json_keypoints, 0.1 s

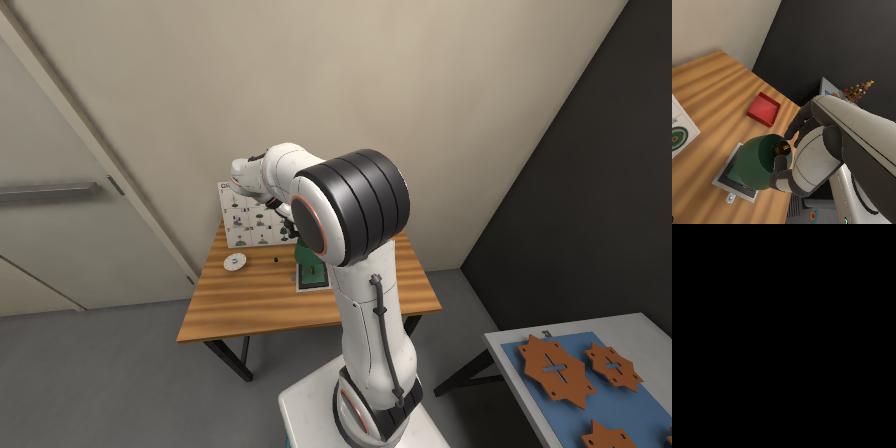R 521 -66 242, 1 0 -100, -38 -92 0, 19, tips 24 38 155, 24 95 156, 9 62 105, -14 57 94, -30 56 85. Camera 14 116 797, 64 -36 -68, -49 -87 0
{"arm": {"points": [519.6, -66.1, 361.5, 528.8, -48.4, 241.6, 513.9, -84.4, 241.4], "thumb": [24.0, 38.1, 154.7], "index": [24.2, 94.9, 156.2], "middle": [9.2, 61.7, 105.2], "ring": [-14.1, 56.8, 93.8], "little": [-30.1, 55.8, 84.7]}}

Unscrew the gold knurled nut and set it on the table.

{"arm": {"points": [523.0, -64.3, 358.7, 536.5, -50.5, 238.7, 507.5, -76.2, 238.8], "index": [24.2, 94.8, 156.2], "middle": [9.2, 61.6, 104.7], "ring": [-14.2, 57.6, 93.7], "little": [-30.6, 56.0, 84.3]}}
